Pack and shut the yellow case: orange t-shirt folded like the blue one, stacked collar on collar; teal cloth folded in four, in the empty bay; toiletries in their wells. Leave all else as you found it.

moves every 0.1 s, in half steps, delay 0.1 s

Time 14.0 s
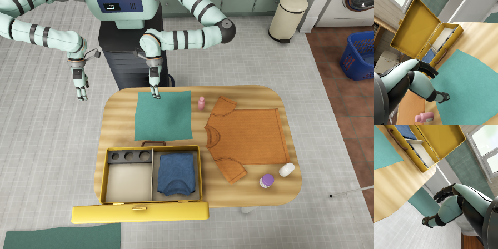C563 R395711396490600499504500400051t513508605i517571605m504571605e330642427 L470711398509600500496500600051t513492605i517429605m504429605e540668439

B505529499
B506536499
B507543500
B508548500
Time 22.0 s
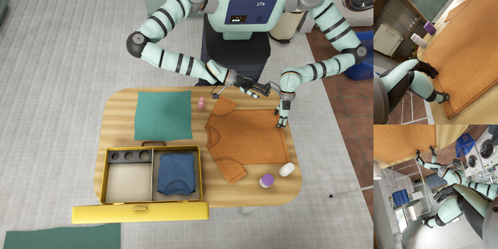C563 R568684372556485418581532550051t513507605i517571605m504571605e456663415 L605742381500600499497501600051t513492605i518429605m503429605e674688430

R444534450613572434500e499522504
R442550468605572438500e503518502 Li499500500
R441560484596572444500e502516501
R442564499586570452500e502516501
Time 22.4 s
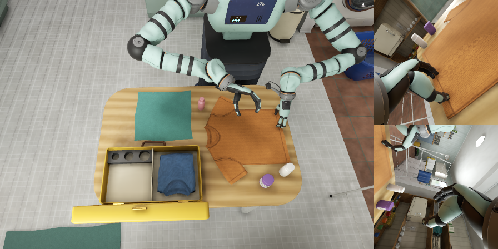C563 R554693360513547413592461493051t513507605i517571605m504571605e456667416 L605742381500600499497501600051t513492605i518429605m503429605e674688430

R447566515579570459500e502514501
R450560527569566467500e504512501
R455554535560560476500e502512501 Li500499500m499500500
R460546538552554480500e504510501 Lt501500500
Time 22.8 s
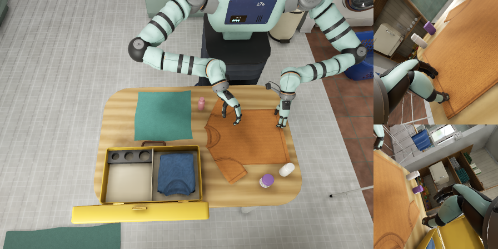C563 R542709364500588452555460427051t513507605i517571605m504571605e456670417 L605742381500600499497501600051t512492605i517429605m503429605e674688430

R466538540545548487500
R471530539537542491500 Li501500500m501500500
R478522533529534496500
R483516529523526499500
